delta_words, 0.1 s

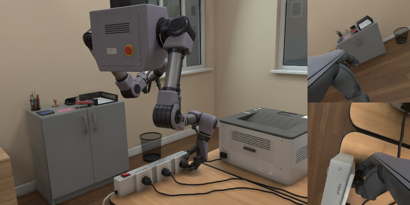R 121 566 1224, -82 48 -31, 47 88 11, 23, tips 5 29 123, 22 69 127, 5 66 128, -12 43 56, -28 41 51. L -13 332 1852, 5 100 6, 78 0 -62, 96, tips 15 12 123, 26 -105 124, 5 -106 125, -16 -106 122, -40 -102 103. Base. Camera 610, -1 21 98, 100 5 0

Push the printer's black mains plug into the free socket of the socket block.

R left 9 away 7 tipaway 3 tipleft 2 close 15t515546477i497469488m500468484r500500500l500500500 L left 4 up 1 away 3 tipaway 0 B500500500
